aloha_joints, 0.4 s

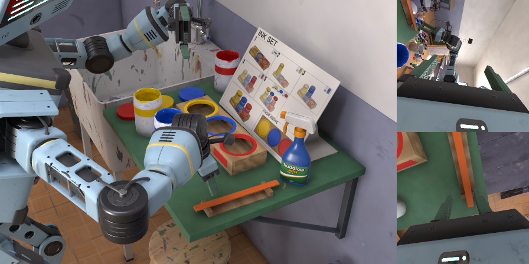R joints 100 76 -76 120 -104 80 48, 465 -375 935, 26 0 -97, -5 -100 -1, 50. L joints 94 1 -20 57 113 -90 -148, 571 -33 1194, -34 -94 0, 1 -1 100, 110. Torso joints 420. Base. Camera -45 -1295 1854, 38 72 -58, 89 -46 0
[1.634, 0.009, -0.357, 0.993, 1.966, -1.577, -2.575, 1.00, 1.753, 1.320, -1.334, 2.098, -1.818, 1.401, 0.832, 0.45, 0.420, 0.000, 0.000, 0.000]

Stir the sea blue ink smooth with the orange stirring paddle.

[1.634, 0.009, -0.357, 0.993, 1.966, -1.577, -2.575, 1.00, 1.744, 1.318, -1.336, 2.071, -1.824, 1.388, 0.816, 0.45, 0.420, 0.000, 0.000, 0.000]
